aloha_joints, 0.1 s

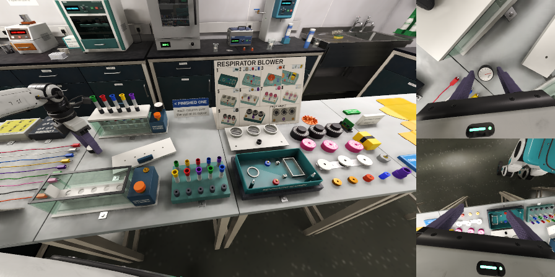R joints 165 69 -128 107 -57 115 -144, 320 -380 367, 0 0 -100, 0 100 0, 128. L joints 93 62 -115 53 -75 73 -30, 487 582 26, -1 0 -100, -31 -95 0, 68. Torso joints 396. Base. Head 9 46. Camera 150 13 516, 69 11 -72, 16 -99 0
[1.619, 1.087, -2.011, 0.934, -1.307, 1.276, -0.519, 0.53, 2.878, 1.204, -2.238, 1.860, -1.001, 2.008, -2.507, 1.00, 0.396, 0.000, 0.000, 0.000, 0.158, 0.797]

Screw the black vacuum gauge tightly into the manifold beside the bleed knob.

[1.620, 1.088, -2.010, 0.933, -1.307, 1.275, -0.521, 0.33, 2.878, 1.204, -2.238, 1.860, -1.001, 2.008, -2.507, 1.00, 0.396, 0.000, 0.000, 0.000, 0.159, 0.796]
